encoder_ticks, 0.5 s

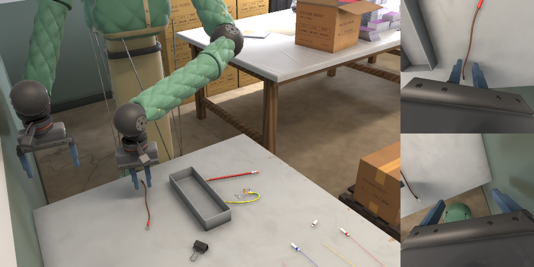R joints 28 23 -10 93 28 -116 12, 804 -376 936, 0 0 -100, 0 -100 0, 110. L joints 61 4 -78 62 60 -85 49, 863 -151 852, 0 0 -100, -13 -99 0, 24. Torso joints 835. Camera 1691 -211 1473, -83 24 -50, 32 95 -7
2366,2311,1933,3108,2366,728,2181,110,2746,2095,1165,2754,2730,1085,2601,24,835

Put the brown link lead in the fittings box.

2367,2311,1933,3107,2366,728,2180,110,2743,2081,1165,2718,2726,1101,2581,24,835
